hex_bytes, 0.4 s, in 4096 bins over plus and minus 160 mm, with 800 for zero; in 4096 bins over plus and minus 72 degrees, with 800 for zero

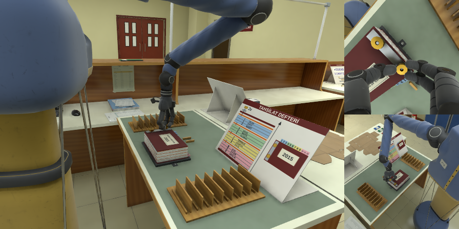R -23 444 1062, -1 100 0, 38 0 93, 18, tips 0 -23 158, 15 17 160, -15 18 160. Base. Camera 1333, 1 33 94, 100 -3 0

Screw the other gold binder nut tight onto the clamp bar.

7F98007DD806800495D2A8007F980E80083C80080084A802800800800
